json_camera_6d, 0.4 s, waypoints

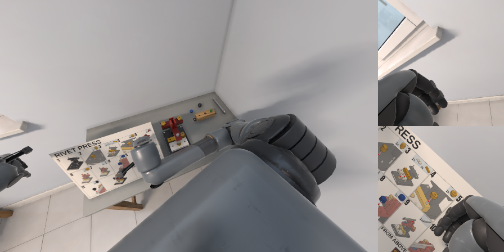R -200 126 578, -2 55 83, -53 -71 46, 26, tips 17 26 123, 25 68 124, 6 68 124, -13 40 67. L -685 186 521, -9 70 71, 85 43 -30, 35, tips 16 -21 124, 26 -72 125, 6 -73 125, -13 -40 67. Base. Head -39 55. Camera 1534, 0 -57 -82
{"right": {"position": [-0.200, 0.126, 0.578], "rotation": [-0.850, 0.431, -0.304, -0.527, -0.713, 0.462], "gripper": 0.026, "thumb": [0.017, 0.026, 0.123], "index": [0.025, 0.068, 0.124], "middle": [0.006, 0.068, 0.124], "ring": [-0.013, 0.040, 0.067]}, "left": {"position": [-0.685, 0.186, 0.521], "rotation": [0.513, -0.578, 0.634, 0.853, 0.425, -0.302], "gripper": 0.035, "thumb": [0.016, -0.021, 0.124], "index": [0.026, -0.072, 0.125], "middle": [0.006, -0.073, 0.125], "ring": [-0.013, -0.040, 0.067]}, "base": [0.000, 0.000, 0.000], "head": [-0.673, 0.963]}

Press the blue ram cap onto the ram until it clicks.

{"right": {"position": [-0.171, 0.085, 0.575], "rotation": [-0.863, 0.413, -0.292, -0.505, -0.724, 0.469], "gripper": 0.042, "thumb": [0.017, 0.018, 0.123], "index": [0.026, 0.076, 0.124], "middle": [0.006, 0.076, 0.124], "ring": [-0.013, 0.040, 0.067]}, "left": {"position": [-0.685, 0.186, 0.521], "rotation": [0.513, -0.578, 0.635, 0.853, 0.425, -0.302], "gripper": 0.034, "thumb": [0.017, -0.022, 0.124], "index": [0.026, -0.072, 0.125], "middle": [0.006, -0.073, 0.125], "ring": [-0.013, -0.040, 0.067]}, "base": [0.000, 0.000, 0.000], "head": [-0.673, 0.963]}
